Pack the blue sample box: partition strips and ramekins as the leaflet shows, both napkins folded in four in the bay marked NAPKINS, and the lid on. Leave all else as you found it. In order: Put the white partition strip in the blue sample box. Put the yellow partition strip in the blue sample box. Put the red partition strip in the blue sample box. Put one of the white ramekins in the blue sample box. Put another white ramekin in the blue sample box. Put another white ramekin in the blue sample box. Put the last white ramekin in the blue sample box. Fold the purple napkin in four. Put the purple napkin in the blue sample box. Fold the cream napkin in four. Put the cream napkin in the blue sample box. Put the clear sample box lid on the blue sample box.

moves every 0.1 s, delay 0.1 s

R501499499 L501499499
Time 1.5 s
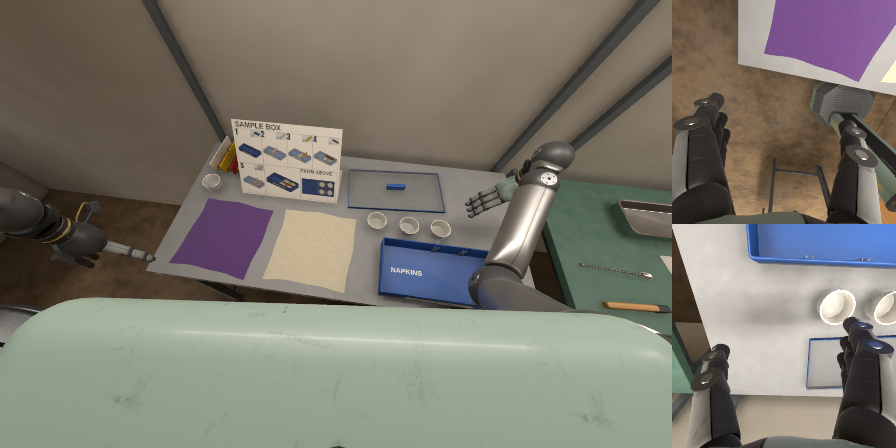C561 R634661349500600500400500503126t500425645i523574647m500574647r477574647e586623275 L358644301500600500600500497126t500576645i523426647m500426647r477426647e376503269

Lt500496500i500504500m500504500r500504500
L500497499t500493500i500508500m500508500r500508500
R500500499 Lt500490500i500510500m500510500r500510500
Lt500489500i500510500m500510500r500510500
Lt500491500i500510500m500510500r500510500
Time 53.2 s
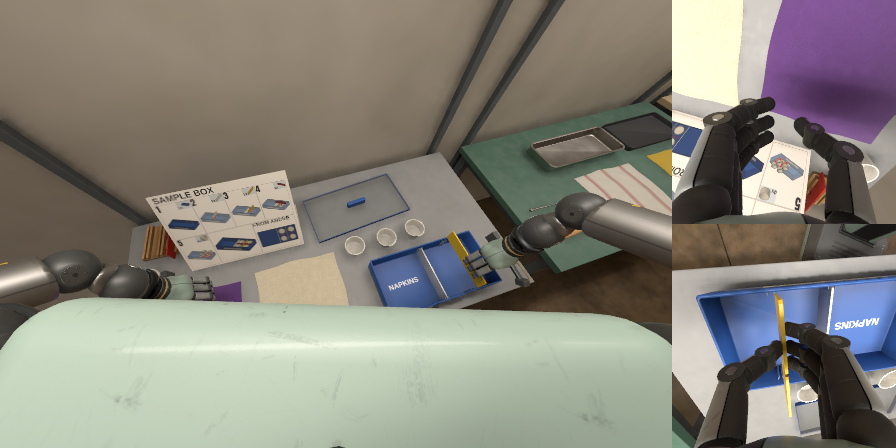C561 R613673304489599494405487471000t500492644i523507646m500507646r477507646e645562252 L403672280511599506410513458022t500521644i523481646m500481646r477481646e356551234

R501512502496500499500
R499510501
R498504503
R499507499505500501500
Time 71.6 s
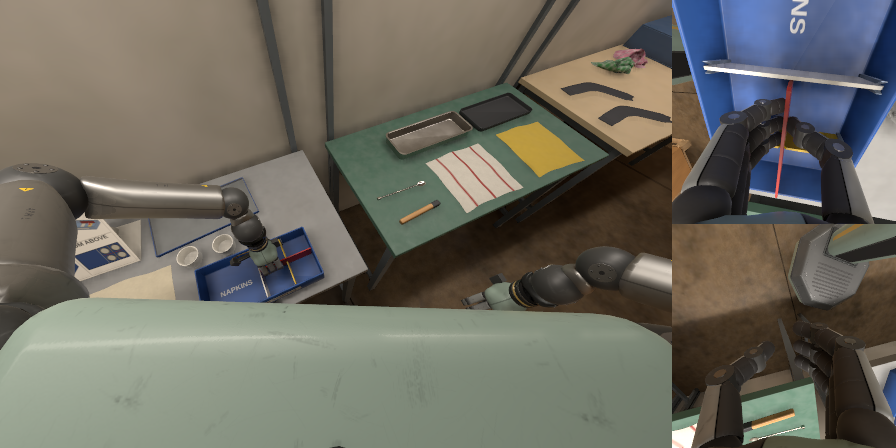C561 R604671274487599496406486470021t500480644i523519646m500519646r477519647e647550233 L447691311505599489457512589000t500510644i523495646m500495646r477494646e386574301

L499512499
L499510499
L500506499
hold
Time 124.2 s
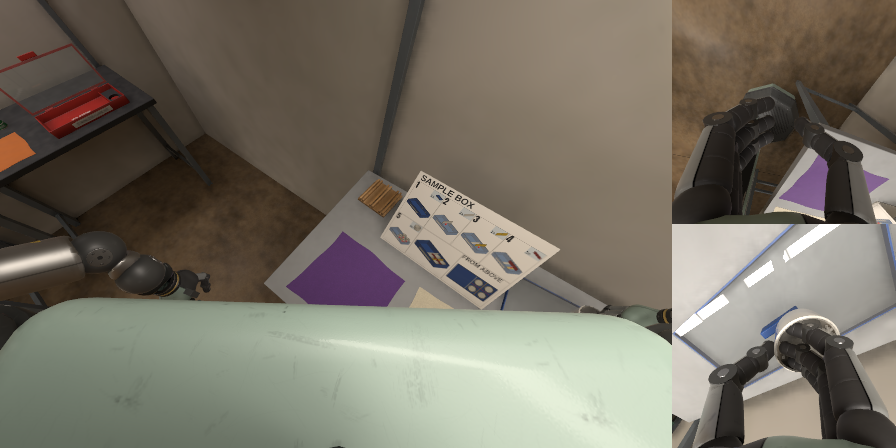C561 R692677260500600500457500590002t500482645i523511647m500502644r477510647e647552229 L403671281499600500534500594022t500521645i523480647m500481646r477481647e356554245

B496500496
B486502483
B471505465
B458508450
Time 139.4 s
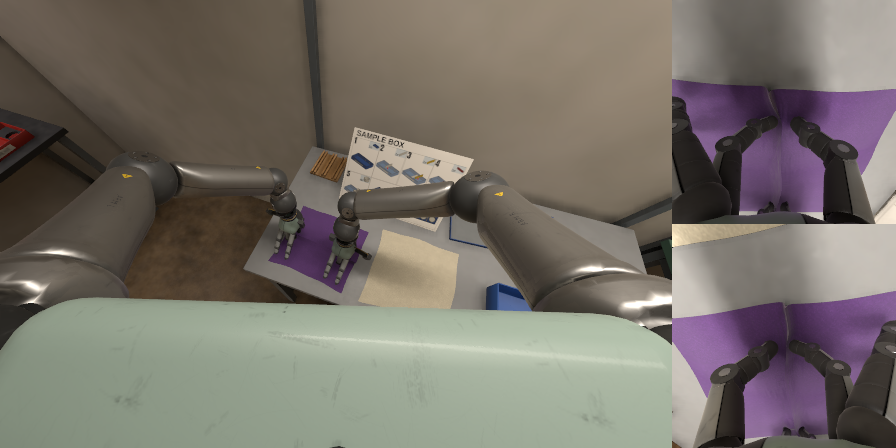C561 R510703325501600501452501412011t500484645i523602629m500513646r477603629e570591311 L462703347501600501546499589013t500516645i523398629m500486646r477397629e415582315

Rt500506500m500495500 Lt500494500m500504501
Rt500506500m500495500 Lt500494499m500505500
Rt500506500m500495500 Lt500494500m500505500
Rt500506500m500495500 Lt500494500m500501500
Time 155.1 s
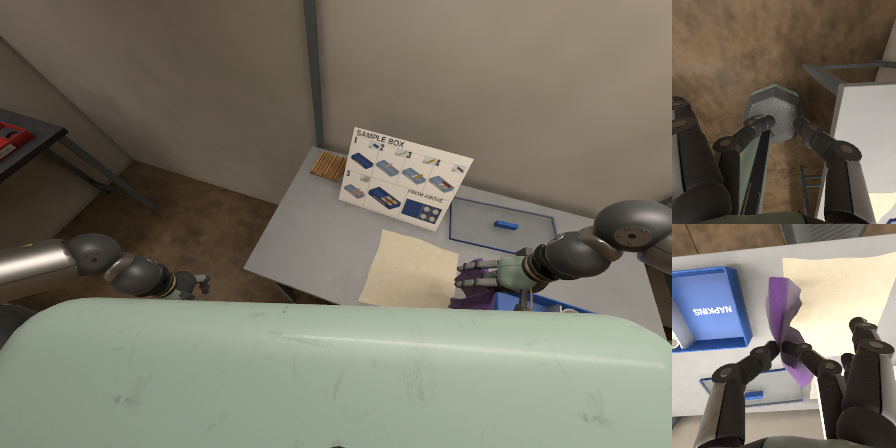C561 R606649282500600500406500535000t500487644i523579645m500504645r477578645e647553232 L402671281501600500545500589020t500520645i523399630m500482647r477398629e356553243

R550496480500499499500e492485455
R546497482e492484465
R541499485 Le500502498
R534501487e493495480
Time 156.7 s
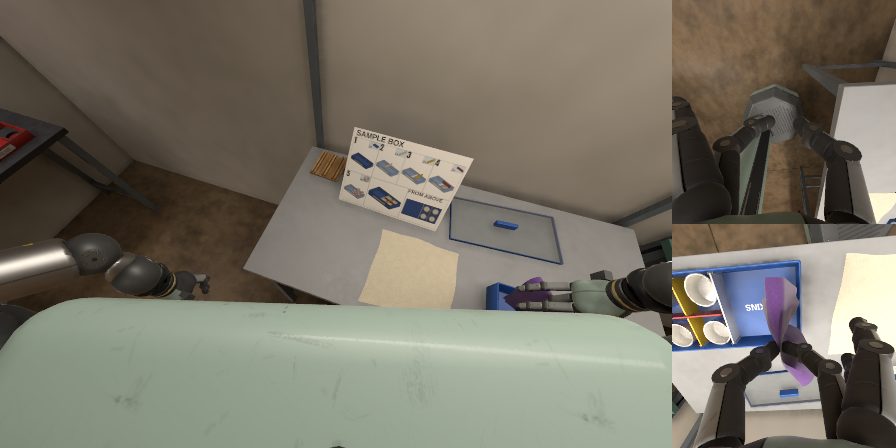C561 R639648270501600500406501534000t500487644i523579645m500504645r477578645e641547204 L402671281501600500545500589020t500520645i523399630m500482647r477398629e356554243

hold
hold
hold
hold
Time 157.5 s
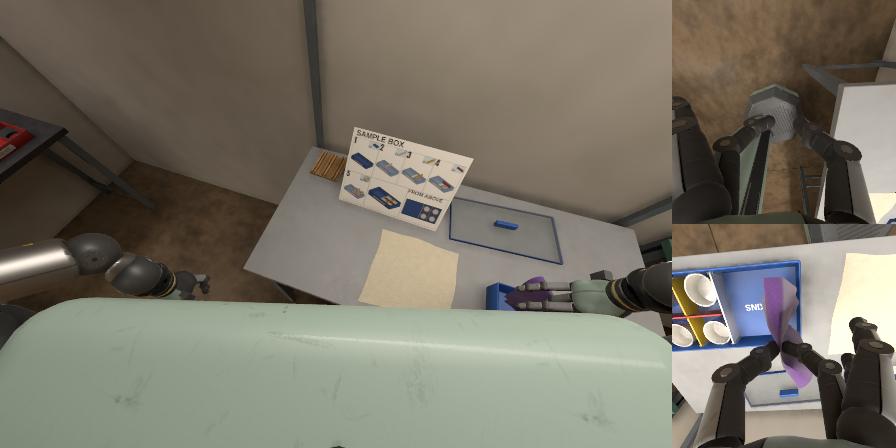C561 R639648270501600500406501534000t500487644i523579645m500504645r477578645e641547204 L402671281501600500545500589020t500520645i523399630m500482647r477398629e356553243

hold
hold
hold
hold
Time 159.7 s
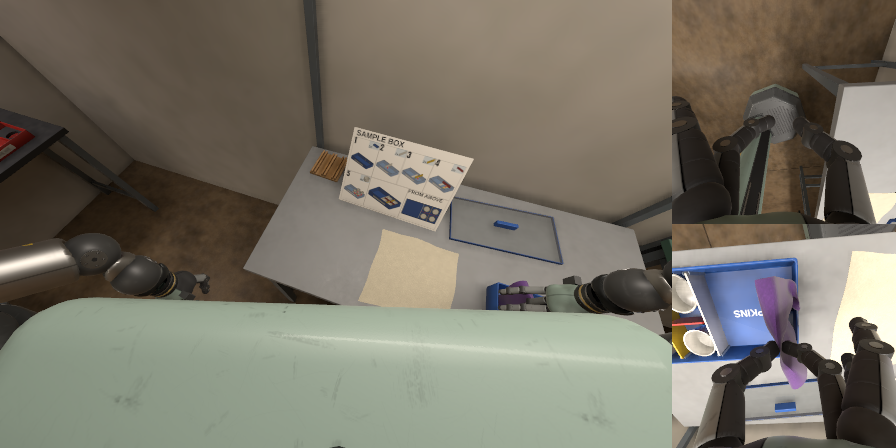C561 R636664270500600499406500533000t500487644i523579645m500504645r477578645e644548211 L402671281501600500545500589020t500520645i523399630m500482647r477398629e356553243

R522535491
R527532488
R527528489
R526526490e505499521
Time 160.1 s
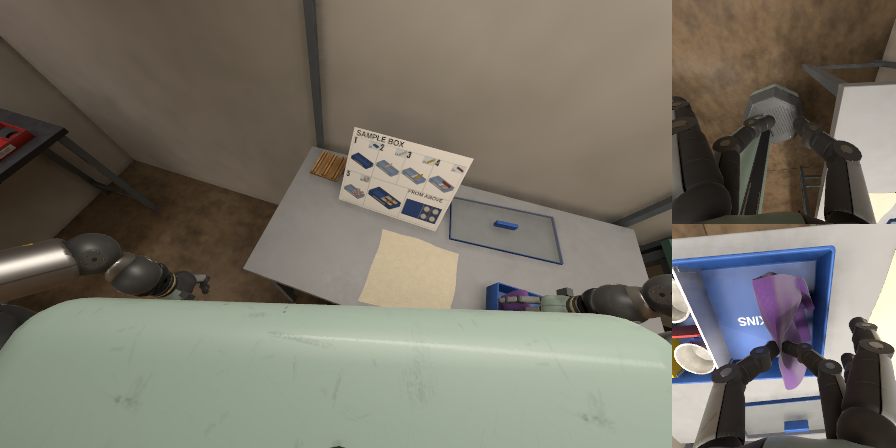C561 R646679267500600500406500533000t500487644i523579645m500504645r477578645e646551218 L402671281501600500545500589020t500520645i523399630m500482647r477398629e356553243

R524522491e503499521
R522518491e503502517
R521516492e502503516
R520515491e502506516
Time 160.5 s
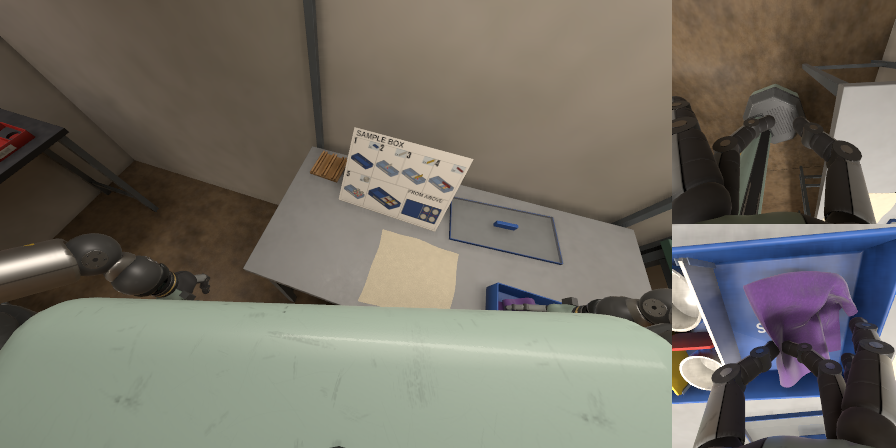C561 R656689263500600500406500533000t500487644i523579645m500504645r477578645e647551226 L402672281501600500545500589020t500520645i523399630m500482647r477398629e356553243

R519514492e501506514
R516511493
R509506496
hold
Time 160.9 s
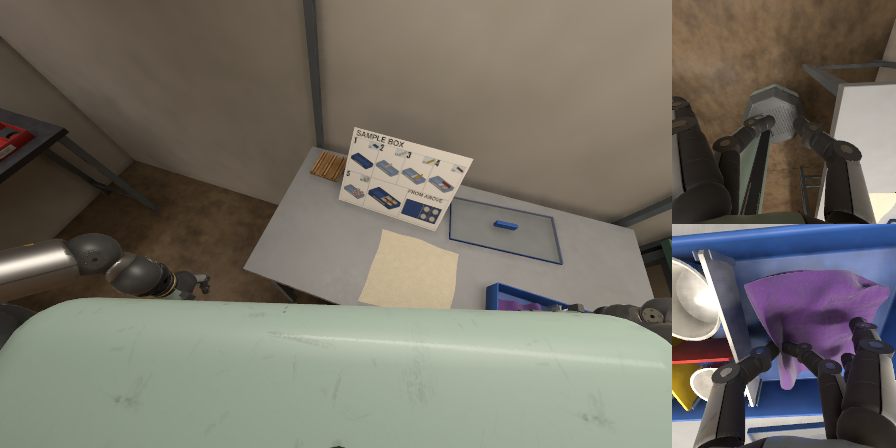C561 R664695260500600500406500533000t500487644i523579645m500504645r477578645e647554232 L402672281501600500545500589020t500520645i523399630m500482647r477398629e355554243

R500499498
hold
hold
hold
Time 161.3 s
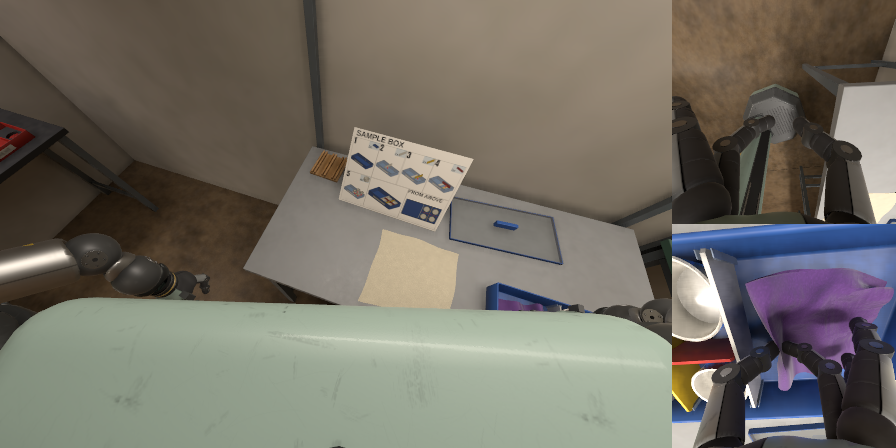C561 R664695260500600500406500533000t500487644i523579645m500504645r477578645e647554233 L402672281501600500545500589020t500520645i523399630m500482647r477398629e356554243

R499499499
R498499499
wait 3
Rt500518492i500502499m500476485r500502499
Rt500509496i500511494m500490493r500512494
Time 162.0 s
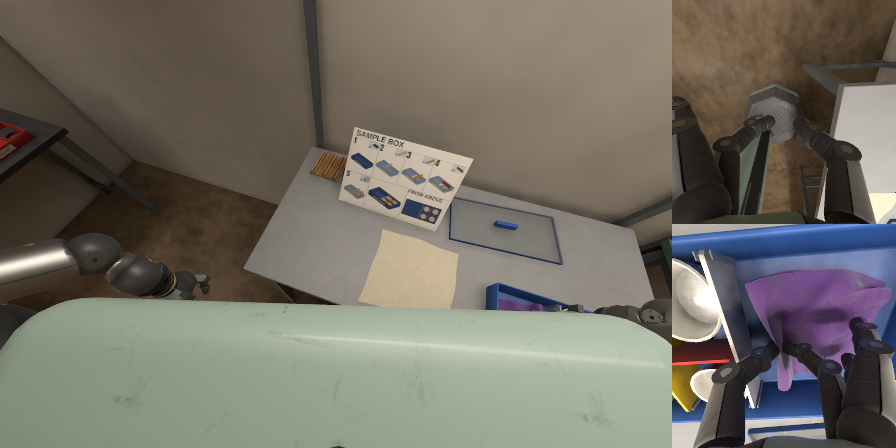C561 R664695260500600500406500533000t500487644i523579645m500504645r477578645e647554233 L402672281501600500545500589020t500520645i523399630m500482647r477398629e356554243

Rt500499500i500514492m500506500r500518490
Rt500496501i500518487m500512501r500516490
Rt500494501i500514489m500512502r500512491
Rt500495501i500510492m500508502r500509492
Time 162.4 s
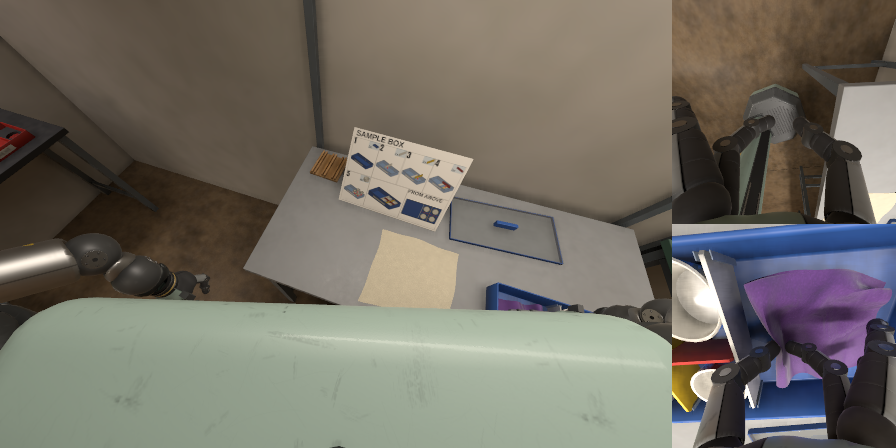C561 R664695260500600500406500533008t500486644i523595635m500511645r477595635e647554233 L402672281501600500545500589020t500520645i523399630m500482647r477398629e356554243

Rt500498501m500503501r500506495
hold
hold
hold
R498488500 L506502505t500502500m500498500
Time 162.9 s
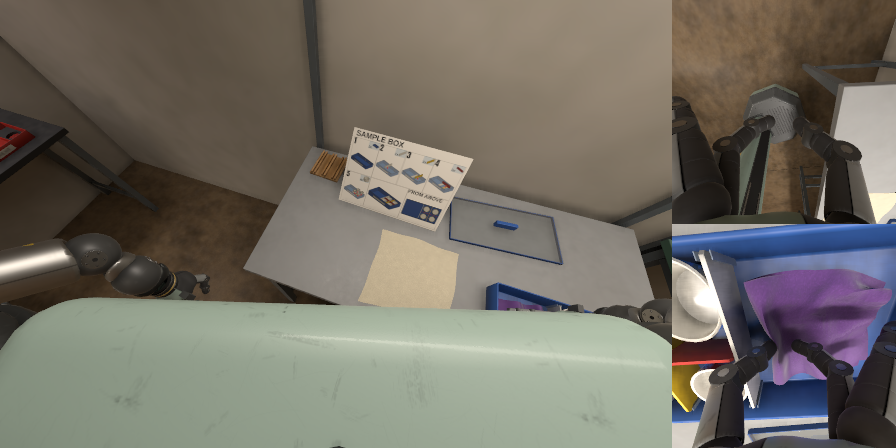C561 R664695260500600500406500533016t500482645i523603629m500516647r477603629e647554233 L402672281501600500545500589020t500520645i523399630m500482647r477398629e356554243

R496475501 L514504513t500505500m500495500
R494465502 L524507522t500508500m500492500
R491462502t500499500m500501500 L531510528500499500500t500510500m500490500
R479468507500496500500t500495500m500504500 L535511532t500508500e518513563
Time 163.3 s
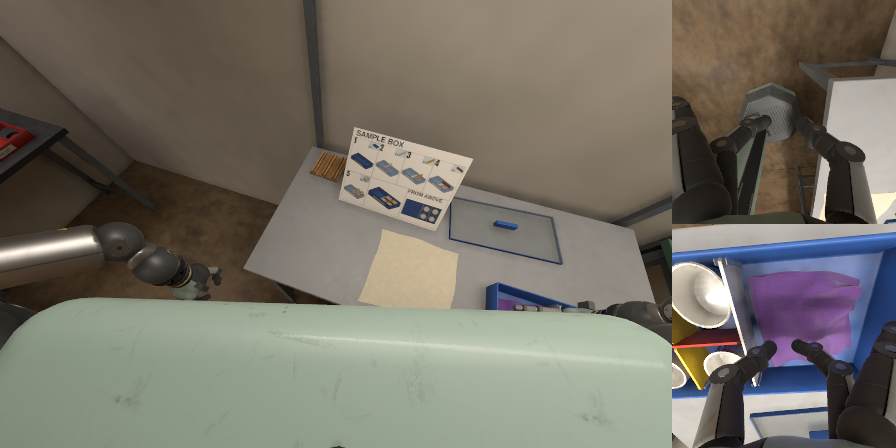C561 R662684261500600500406500534016t500482645i523603629m500516647r477602629e647549225 L410674288501600500545500589031t500525645i523399630m500476647r477398629e357556254

R464478513500491500500t500492500m500508500 L536511533500499500500e522512561
R453491516500487500500t500489500m500510500 L537510533e527512557
R450501516500486500500t500489500m500510500 L536510531500499500500e529512550
R448504516500486501500 L536510532e531512545
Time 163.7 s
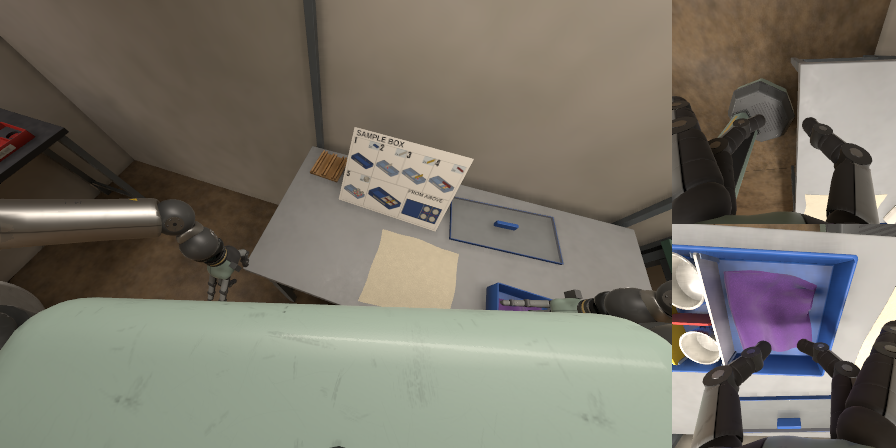C561 R646676266501600500402501520033t500474645i523603629m500525647r477602629e646546219 L426679302500600500544500590043t500531645i523399630m500470647r477398629e367562280

R446504516500485501500 L537511533500499500500e534512543
R448504516500485500500 L536511532e534512537
R448504516500486500500 L536510532501499500500e536512533
R448504516500486500500 L536510532e537511530
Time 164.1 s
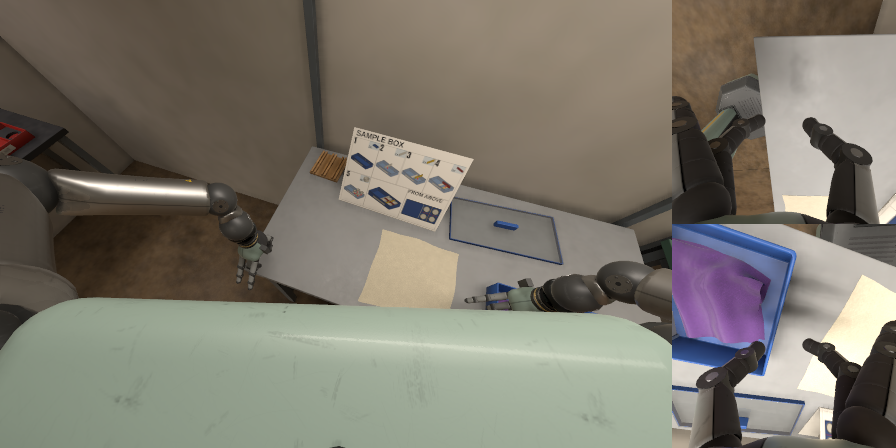C561 R623679274501600500400501497044t500468645i523603629m500530647r477602629e647550228 L442684317500600500543500590043t500531645i523399630m500470647r477398629e381568299

R448504517500486500500 L534510532500499500500e538510527
R448504517500486500500 L533510530
R447504517500486500500 L531509528500499499500
R448504516500486501500 L522507519
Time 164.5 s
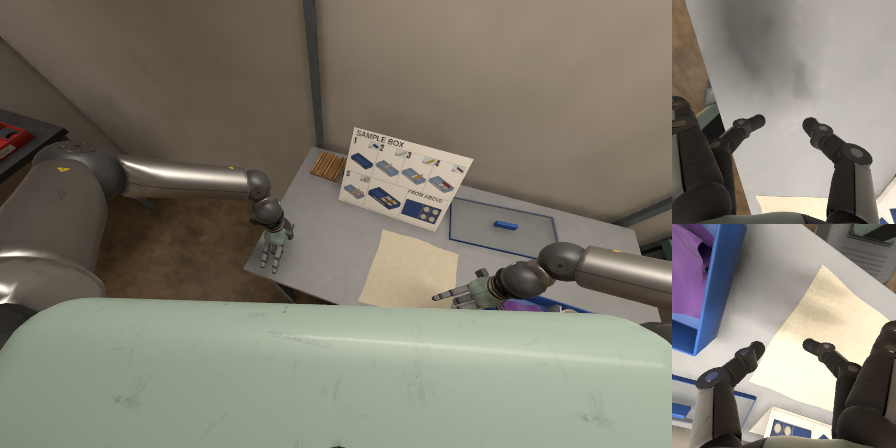C561 R601681282501600500403501476044t500468645i523603629m500530647r477602629e646559245 L457689331500600500541500591043t500531645i523399630m500470647r477398629e398572310

R448504516501485501500 L512503511
R448504516501485500500 L504501504501500500500
R447504516500486500500
R447504517500486500500e466522555
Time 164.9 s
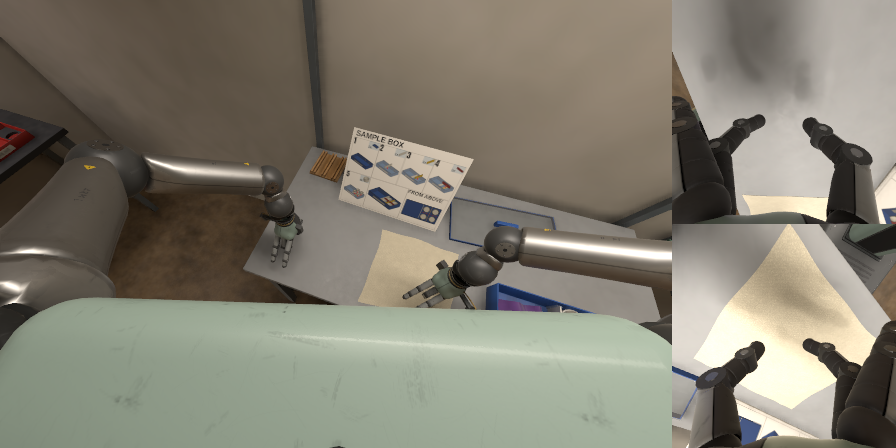C561 R578683290500600501411500455044t500468645i523603629m500530647r477602629e639569265 L462690335500600500541500591043t500531645i523399630m500470647r477398629e405575314

R448504518500486499500 L499499500
R449504517500486499500
R448504516500485500500
R448504516500485501500
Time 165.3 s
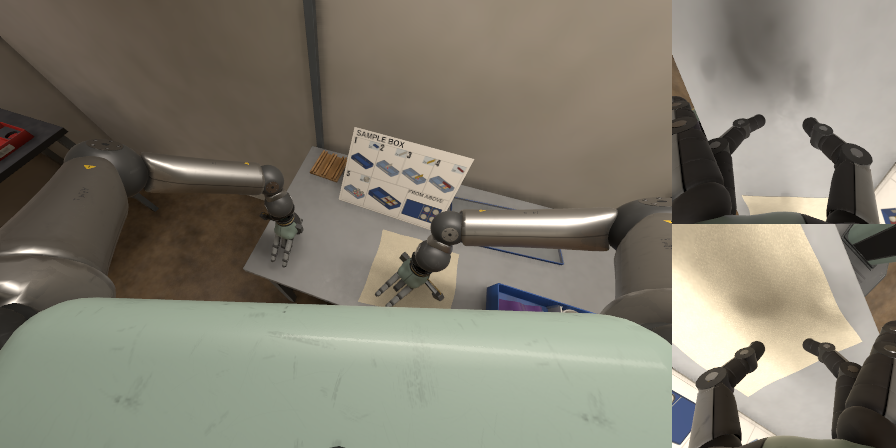C561 R556685297501600500422501437044t500468645i523603629m500530647r477602629e623579287 L462690335500600500541500591043t500531645i523399630m500470647r477398629e406574313

R448504517500486500500e451511536
R449504517501486500500e449509532
R448504517501485500500e449508527
R448504517500485500500e448508522
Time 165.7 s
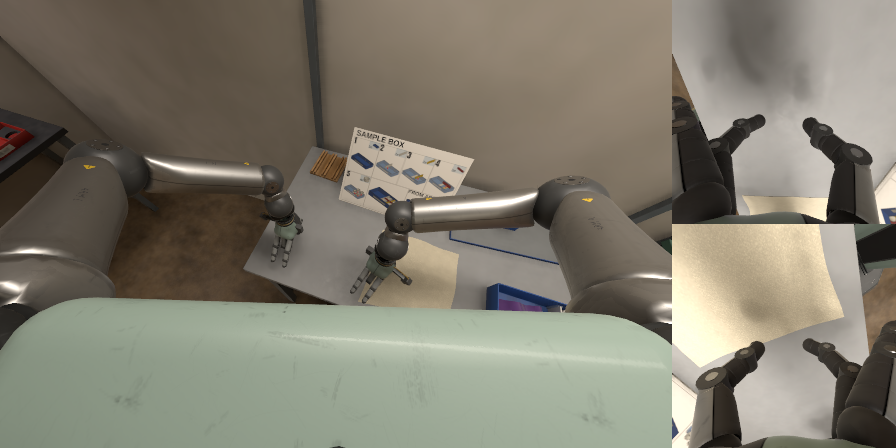C561 R534688305500600501438501422044t500468645i523603629m500530647r477602629e603584302 L463690335500600501541499591043t500531645i523399630m500470647r477398629e406574314

R449504517500486500500e448505519
R455504515501488500500
R463503511501490500500
R475501507500493501500
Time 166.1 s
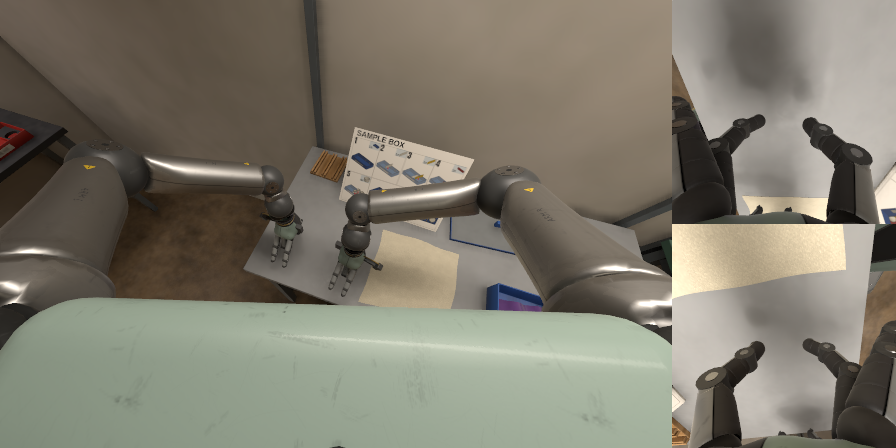C561 R513690313501600501455501411044t500468645i523603629m500530647r477602629e581587310 L463690335500600500541499591043t500531645i523399630m500470647r477398629e406574313

R487500504500496501500
hold
R500499499
hold
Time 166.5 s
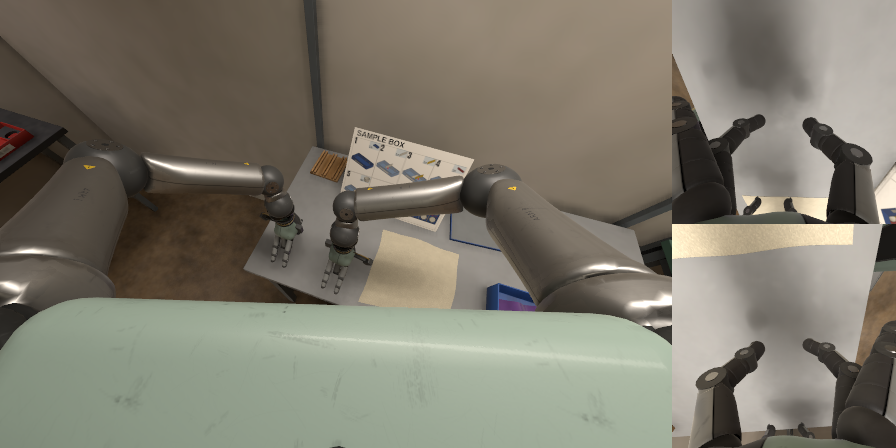C561 R508690315500600500459500409044t500468645i523603629m500530647r477602629e574587312 L463690335500600500541499591043t500531645i523399630m500470647r477398629e406574313

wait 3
R501500499
hold
hold
R501499499
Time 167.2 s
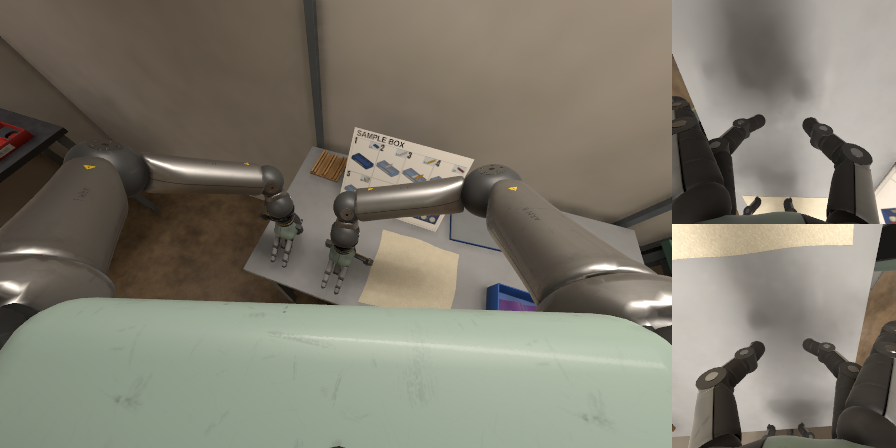C561 R508690314500600501459500409044t500468645i523603629m500530647r477602629e574587312 L463690335500600500541499591043t500531645i523399630m500470647r477398629e406574313

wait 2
B499498500
B498490500
B496480500
B494469500
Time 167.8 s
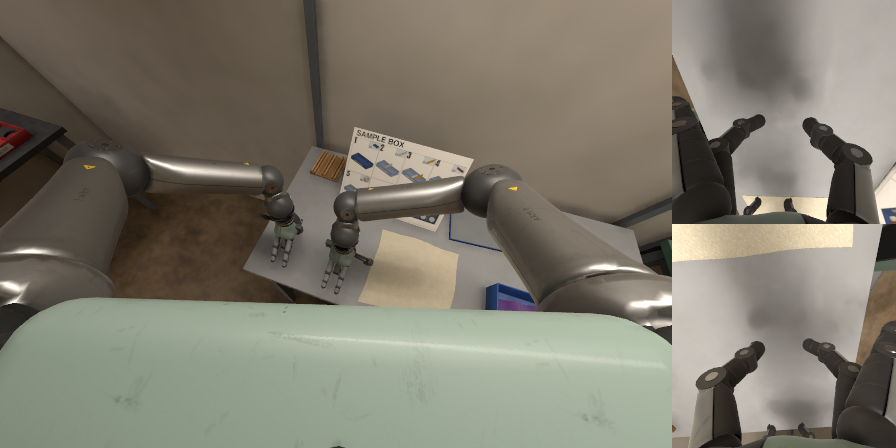C561 R509690314500600500459501409044t500468645i523603629m500530647r477602629e576587312 L463690335501600500541499591043t500531645i523399630m500470647r477398629e407574313

B493460499
B491450499
B490445500
B489439500
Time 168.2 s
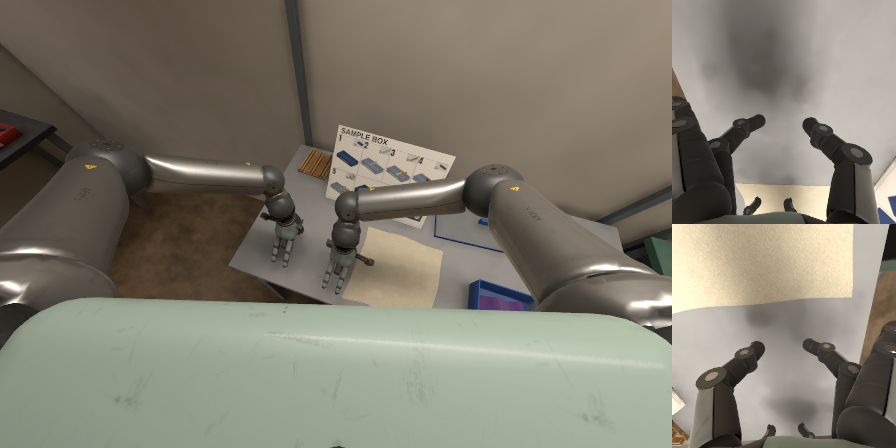C561 R509690314500600501459500409044t500468645i523603629m500530647r477602629e576587312 L464690335500600501541499591043t500531645i523399630m500470647r477398629e407574314

B488436500
B488435499
B488435499
B488437500
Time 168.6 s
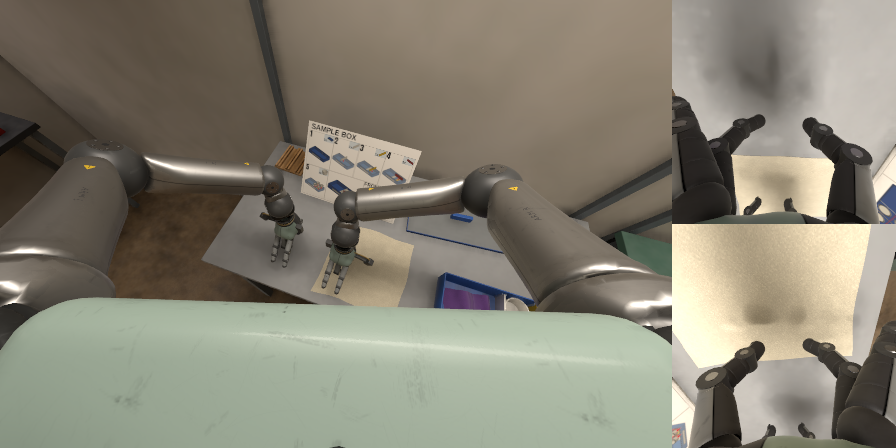C561 R508690314500600501459500409044t500468645i523603629m500530647r477602629e575587312 L463690335500600500541499591043t500531645i523399630m500470647r477398629e406574313

B488440500
B490445500
B492453499
B493461499
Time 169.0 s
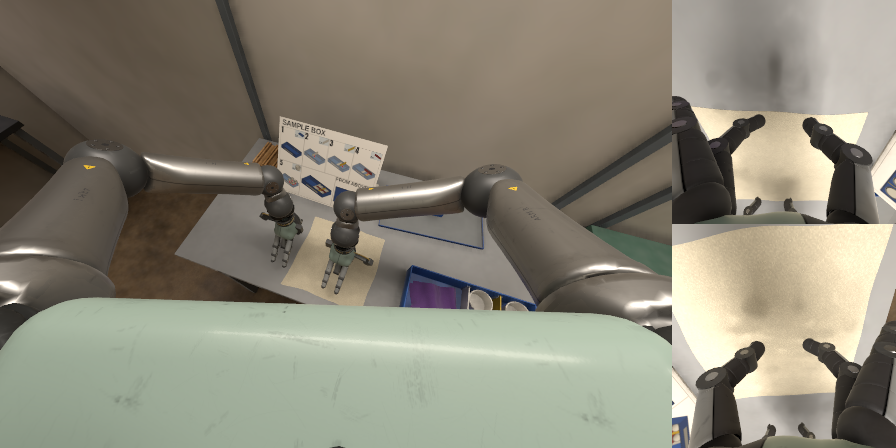C561 R508690315500600501459500409044t500468645i523603629m500530647r477602629e573587312 L462690336500600501541499591043t500531645i523399630m500470647r477398629e405574314

B494469500
B496479500
R498499499 B498490500
hold
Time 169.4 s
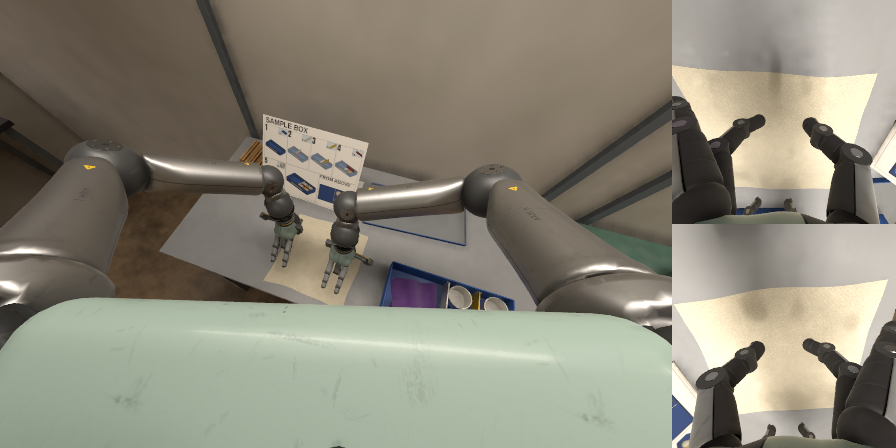C561 R507690315499600501459500409044t500468645i523603629m500530647r477602629e573587312 L462690336500600500541500591043t500531645i523399630m500470647r477398629e405574314

L497500499
hold
hold
hold
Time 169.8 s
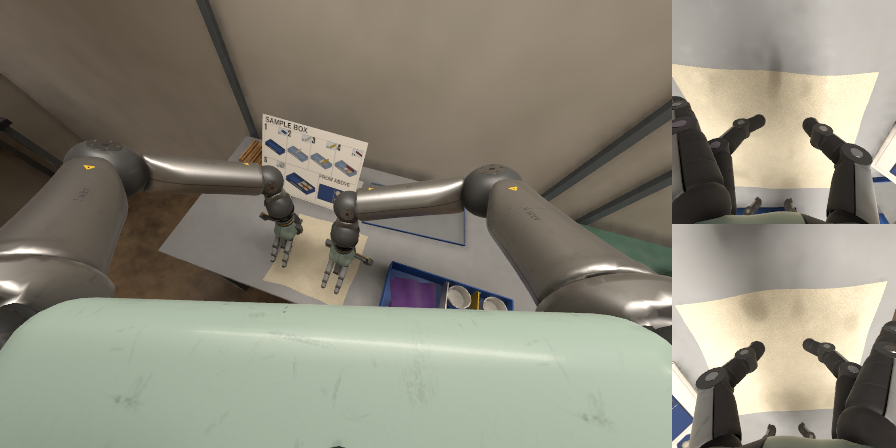C561 R508690314500600501459500409044t500468645i523603629m500530647r477602629e575587312 L463690335500600500541499591043t500531645i523399630m500470647r477398629e407574313

R504508498 L500508497
R505518498500501500500 L497518496
R505522498500502500500 L495523495500499500500
R504521499 L496521496
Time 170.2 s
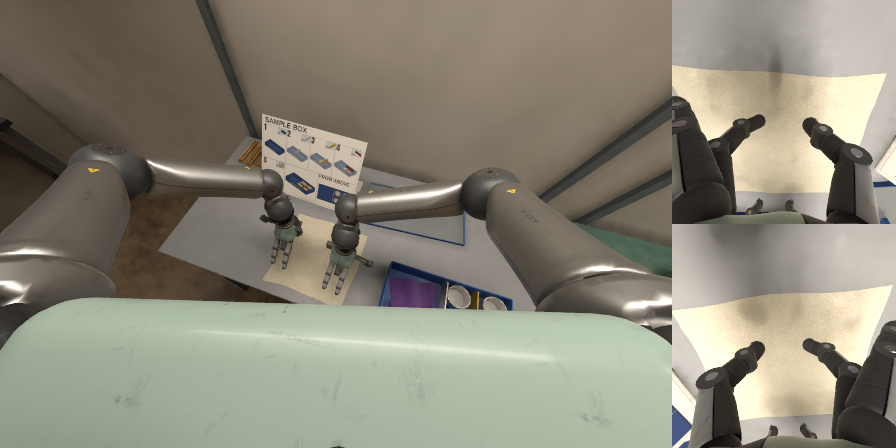C561 R509694314500600500459500409044t500468645i523603629m500530647r477602629e574589311 L461694335500600500541500591043t500531645i523399630m500470647r477398629e406577313

R503517498 L497516496
R501511499 L499511498
R501507499 L500508498
R501507499 L501507499
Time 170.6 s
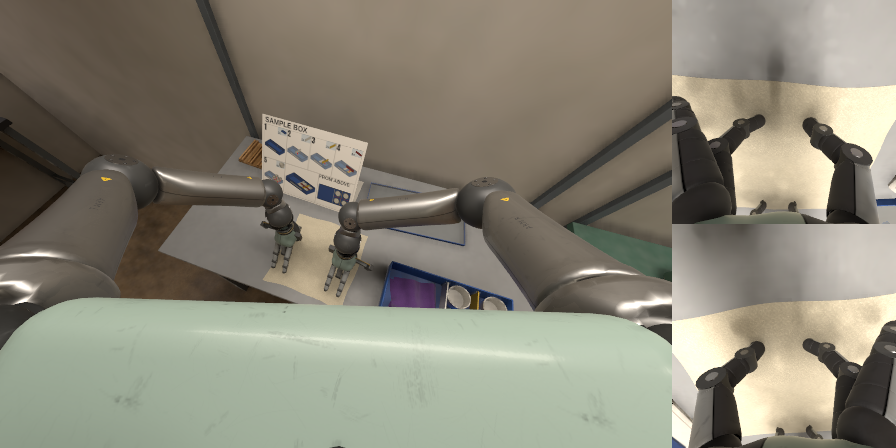C561 R510702314500600500458500409044t500468645i523603629m500530647r477602629e574593309 L460702334500600500540499591043t500531645i523399630m500470647r477398629e407581311

L501504499
hold
Rt500501500
Lm500499501
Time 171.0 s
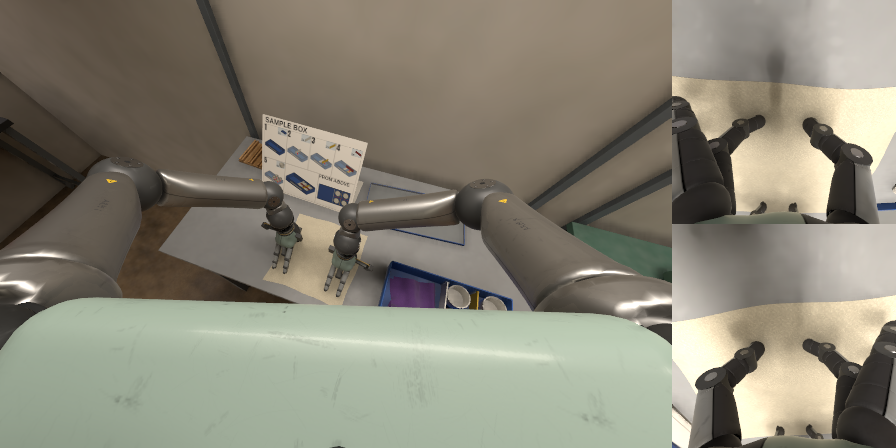C561 R510703315500600501458501409044t500468645i523603629m500530646r477602629e574594309 L460703334500600500540500591043t500531645i523399630m500471646r477398629e408582312

hold
L500502499
R501502499t500502500m500499501 Lt500499500m500500501
Rt500505500m500496501 Lt500495500m500504501
hold
R501502499t500505500m500495500
Rt500505500m500495500 Lt500495500m500504500
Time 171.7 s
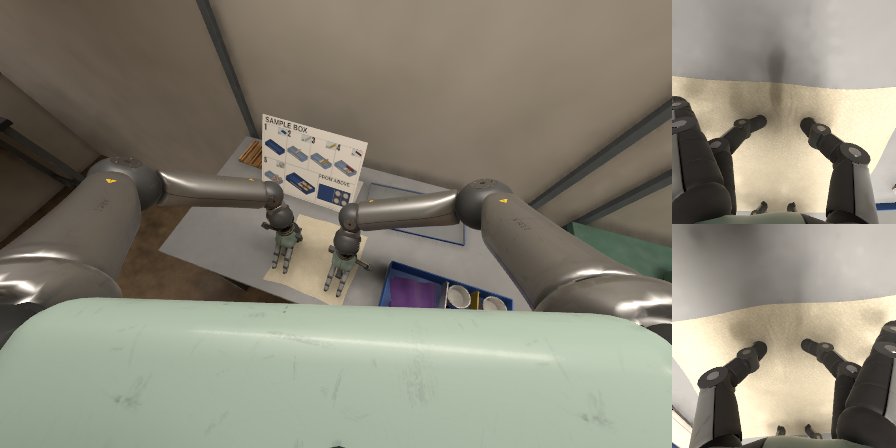C561 R510703315500600500458500409038t500471645i523603629m500527647r477602629e574594309 L460703334500600500540500591038t500528645i523399630m500473646r477398629e408582312

Rt500505500m500495500 Lm500504500
Rt500505500m500495500 Lt500496500
Rt500505500m500496500 Lt500496500m500504501
Rt500505500m500496500 Lt500496500
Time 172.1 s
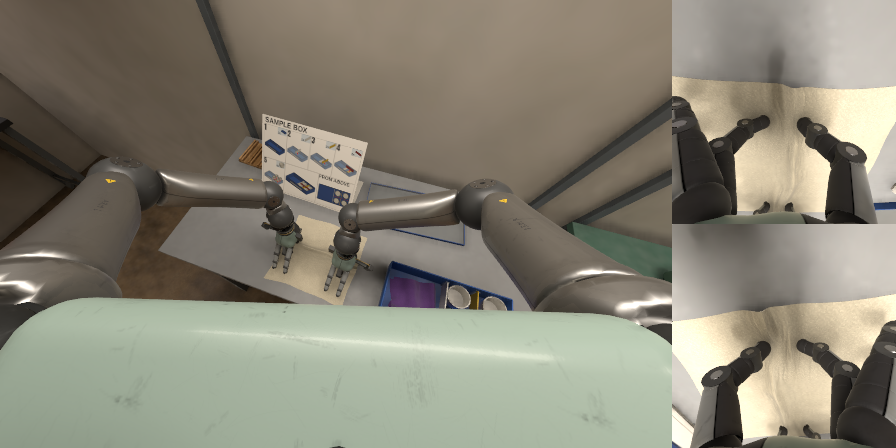C561 R510703315500600501458501409028t500476645i523603629m500522646r477602629e574594309 L461703334500600501540499592030t500524645i523399630m500476646r477398629e408582312

Rt500505500m500496500 L499501498500500501500t500496501m500503501
Rt500505500m500496500 Lt500496501m500504501
Rt500504500m500496500 Lt500496500m500504500
Rt500504500m500496500 L499502499t500495500m500505500
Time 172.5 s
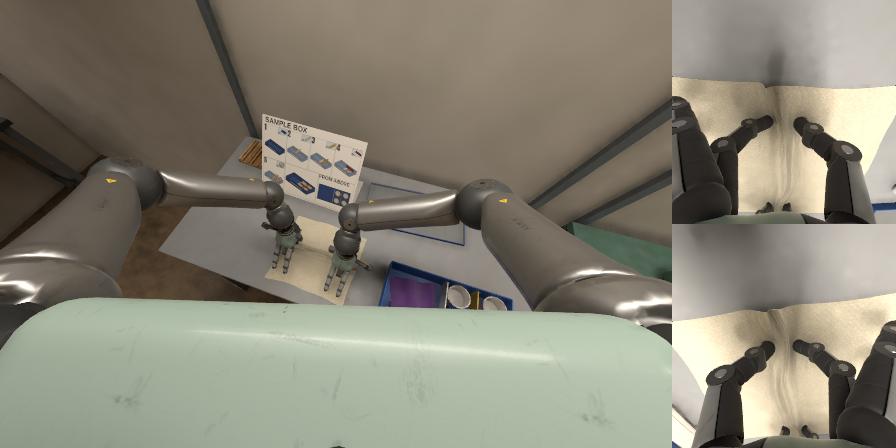C561 R510703315500600501458501409019t500481645i523603629m500517646r477602629e574594309 L460703334500600501540499591022t500520645i523399630m500480646r477398629e408582312

Rt500504501m500496501 Lt500495500m500505500
Rm500496501 L499502498t500495500
Rt500504500m500496500 Lt500495500m500504500
Rt500505500m500495500 Lt500496500m500504500
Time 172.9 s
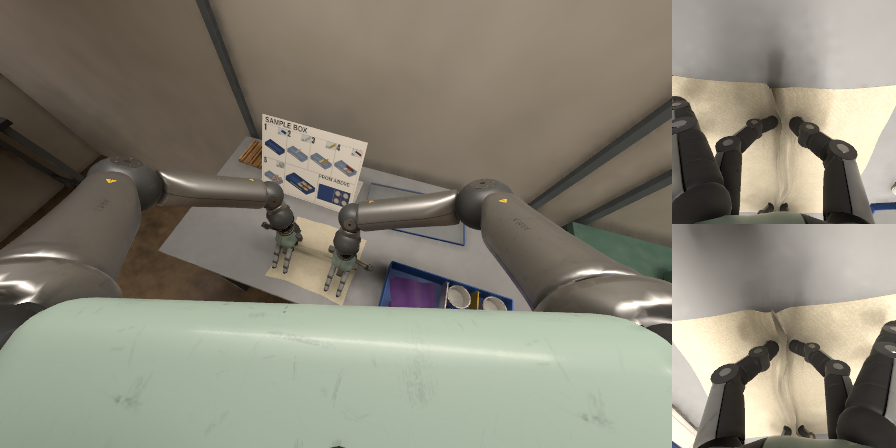C561 R510703315500600501458501409010t500485645i523603629m500512647r477602629e574594309 L460703334500600501540499592011t500515645i523399630m500486646r477398629e408582312

Rm500495500 Lt500496500m500504500
Rt500504500 Lt500496500m500504500
Rt500504500m500495500 Lm500504501
Rt500504500m500499500 Lt500496500
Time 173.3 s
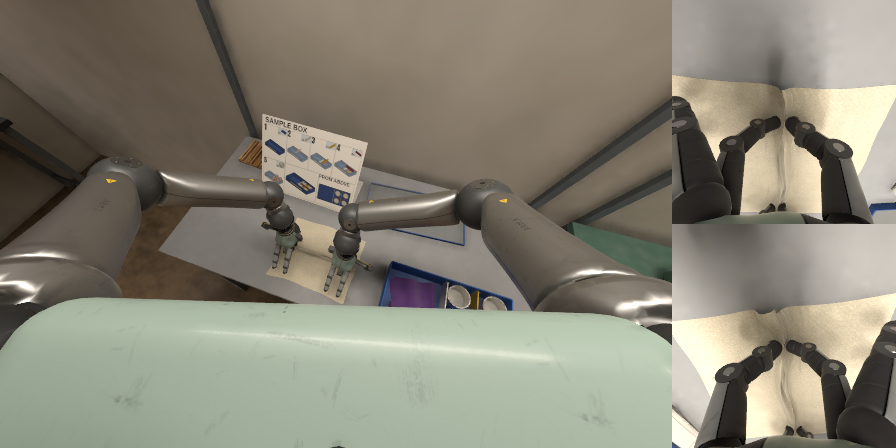C561 R510703314500600501458500409003t500489645i523603629m500509647r477602629e574594309 L460703334500600501540499592004t500510644i523399630m500489646r477398629e408582312

Rt500501500m500498499 Lm500499500
Rt500506497i500498501m500488495r500498502 Lt500497499i500499499m500505498
Rt500512494i500495504m500479490r500494505 Lt500491496i500501501m500515494r500503503
Rt500515493i500494505m500474487 Lt500486493i500505504m500524489r500506505
Ri500494505r500494505 Lt500485492i500507506m500525487r500506505
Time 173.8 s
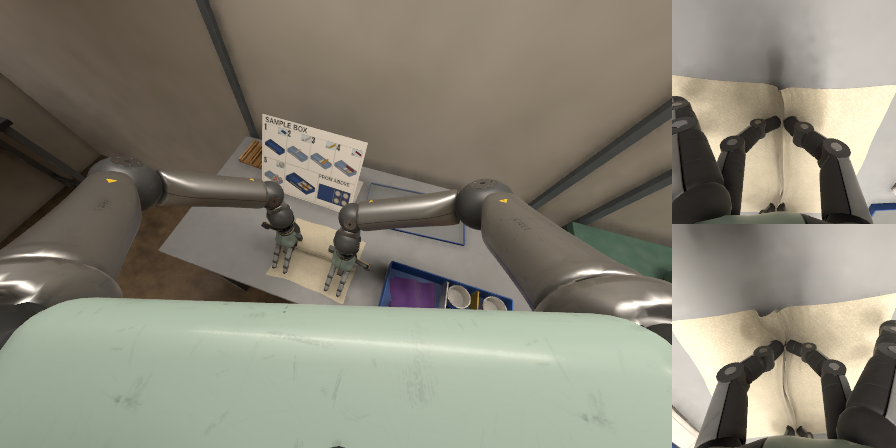C561 R510703314500600500458500409000t500491644i523600631m500508646r477601631e574594309 L460703334500600501540499591002t500509645i523399631m500490646r477398630e408582312

Ri500494505r500494505 Lt500486493i500507505r500506505
Ri500493505r500494505 Li500506505r500506505
Ri500493504r500494505 Li500507504m500524488r500507505
Ri500493504 Li500507504r500507504
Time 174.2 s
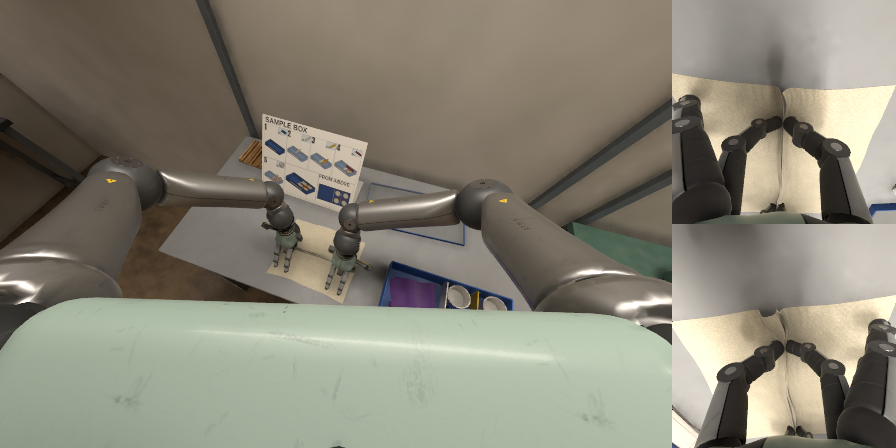C561 R510703314500600501458500409000t500491644i523593637m500508646r477593637e574594309 L460703334500600501540499591000t500508644i523407637m500491646r477405636e408582312

Ri500493504 Li500506504r500507504
R502500500i500493504 L500500499i500507504r500507504
R503492501i500493504 L502491501r500507504
R504481504t500514493i500494503r500501499 L504481504i500503501r500507504
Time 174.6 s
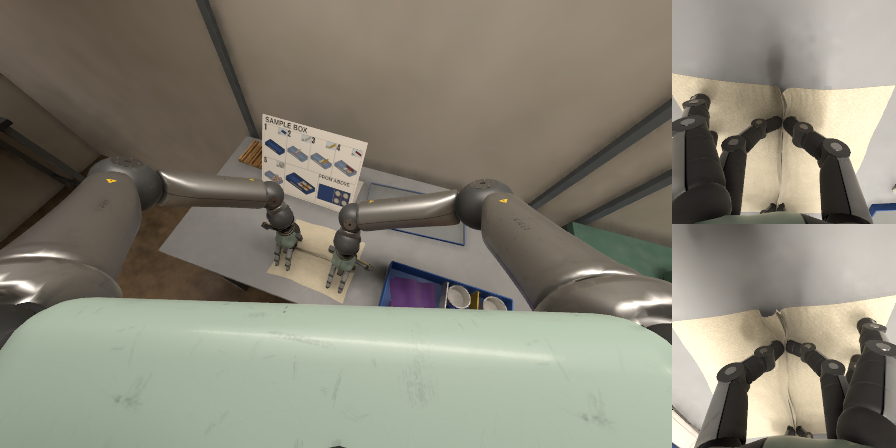C561 R510703314500600501458500409000t500491644i523584642m500508646r477588641e574594309 L460703334500600501540500591000t500508644i523415642m500491646r477414641e408582312

R505473507 L506473507i500502501
R507468510 L507468510i500503501r500503501
R509464515i500498500 L509463515
R510460520 L510460518r500501500
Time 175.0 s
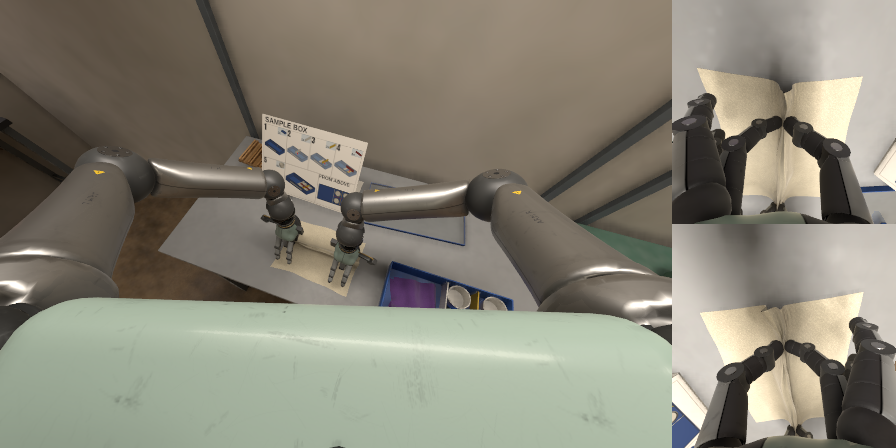C561 R512692317500600501458500409000t500491644i523579645m500508647r477585643e578588311 L463693337500600501540499592000t500508644i523419644m500491646r477421645e407576313

R511459521e509468511 L511458521i500501501r500501500
R511459521e506460513 L511458521
R511458522e505455512 L511457522e510475510
R510463519e503460509 L509463518e510478508
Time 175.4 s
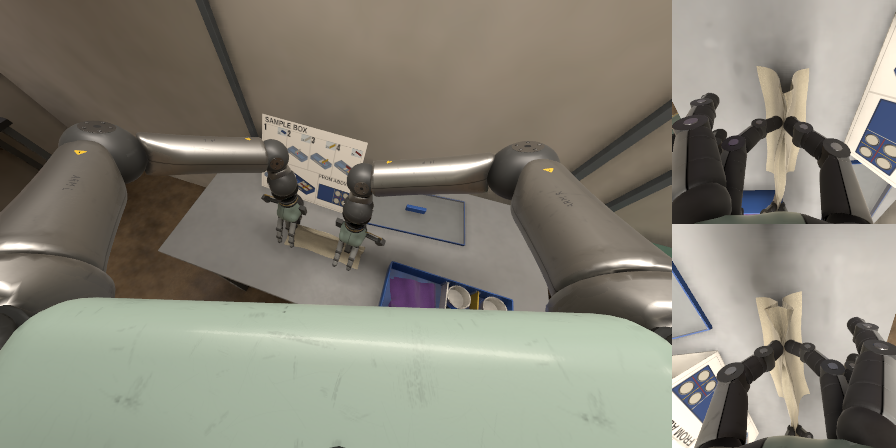C561 R516675326499600501458501409000t500491644i523577645m500508647r477584643e582574315 L467675346500600501540499592000t500508644i523421645m500491646r477422645e409567317

R504488505e498483504 L504487505i500500499e506492504
R497514490 L497513491i500499499
R491529479 L491529480i500500499
R488531475 L488531475
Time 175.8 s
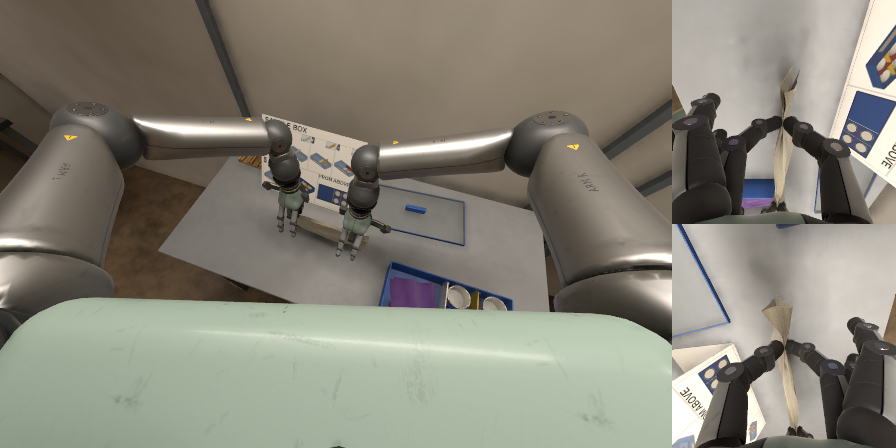C561 R518669329499600500457500409000t500491644i523577645m500508647r477584643e582566317 L468669349500600500540500592000t500508644i523422645m500491646r477423645e410563318

R487530471 L487530471i500501500
R487527469 L486528470
R486527467 L486528468
R486527468e486528492 L487527469
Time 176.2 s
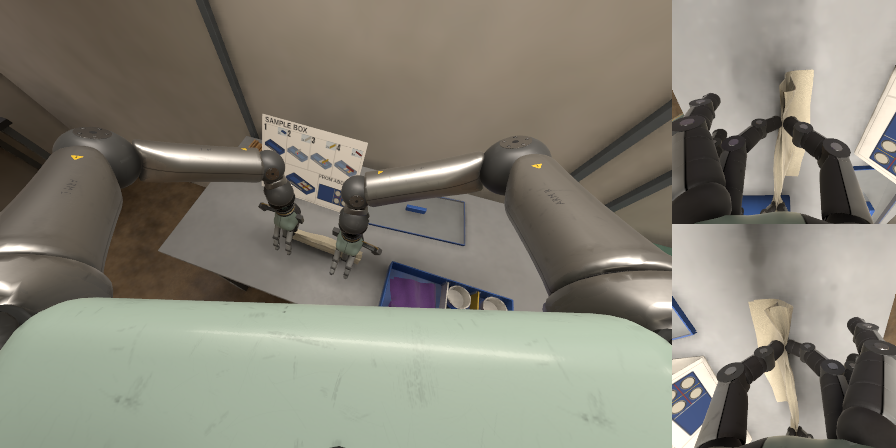C561 R513682318500600501457500410000t500491644i523577645m500508647r477584643e577577316 L463683337500600500540500592000t500508644i523423645m500491646r477423645e405571314

R487526469 L487526469
R488523471 L488524471
R489519474 L489520473
R491516477 L491515477
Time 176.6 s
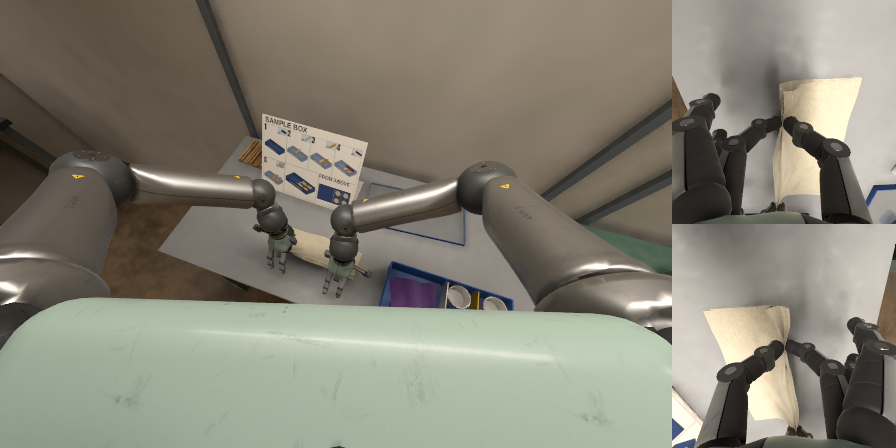C561 R506694305500600501458501409000t500491644i523577645m500508647r477584643e571587313 L457694325500600500540500592000t500508644i523423645m500491646r477423645e400577309

R492512480 L491512480
R494509483 L493510483
R497505489 L497505490
Le501499501
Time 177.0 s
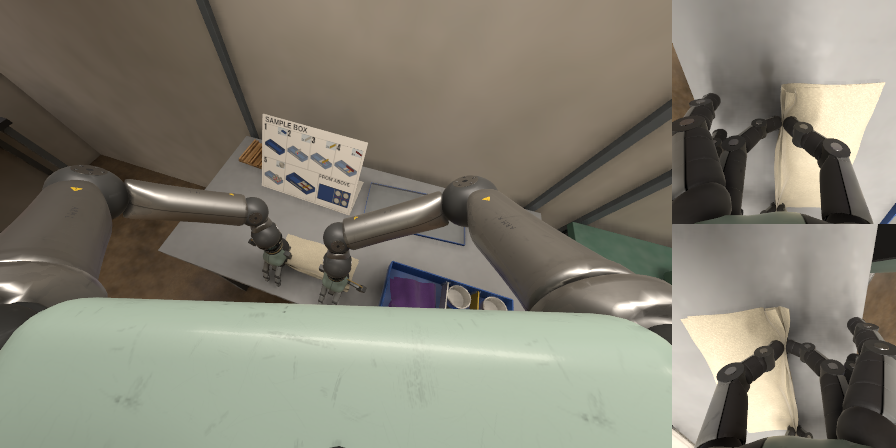C561 R503700297500600501458501409000t500491644i523577645m500508647r477584643e566593310 L453700316500600501540500592000t500508644i523423645m500491646r477423645e396581305

R501500499
L501499500
hold
hold
